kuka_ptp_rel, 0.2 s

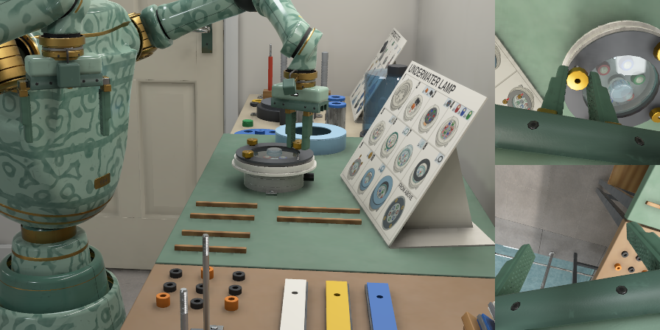R joints 125 83 -84 127 -127 144 -148, 358 -371 1037, -1 0 -100, 67 75 -1, 110. L joints 128 17 -125 80 144 -82 155, 578 111 929, 0 -1 -100, -99 14 0, 24. Torso joints 232. Base. Camera 1089 -1316 1319, -39 88 -28, 91 40 0

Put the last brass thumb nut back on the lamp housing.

L: PTP_REL {A1 -0.80, A2 -0.12, A3 -0.16, A4 0.01, A5 -0.89, A6 0.86, A7 -0.06}
L: GRIP(11.2)
